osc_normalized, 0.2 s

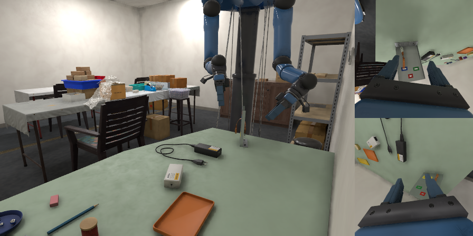R 552 -12 201, 50 22 -84, -84 -11 -53, 58. L 525 216 139, 34 -60 -72, 94 16 31, 75. Base. Camera 1545 219 383, -87 -41 -26, -43 91 0

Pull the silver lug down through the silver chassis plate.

done
